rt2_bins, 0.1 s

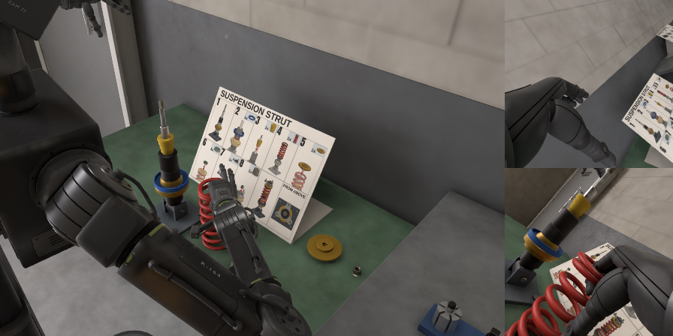R 392 -19 148, 26 54 -80, 34 72 60, 40, tips 14 -26 96, 17 26 78, 5 28 77, -15 119 84, -31 101 73. L 401 451 461, 41 -43 -81, -71 41 -57, 81, tips 13 10 103, 18 -89 104, 3 -90 105, -11 -90 102, -24 -88 86. Base. Camera -37 -694 835, 51 63 -59, 78 -63 0

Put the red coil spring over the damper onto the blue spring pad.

0 128 128 128 128 128 128 127 128 128 128 128 128 128 128 128 128 128 128 128 128 128 128 128 128 128 128 128 128 0 128 128 128 128 128 128 128 128 128 128 128 128 128 128 128 128 128 128
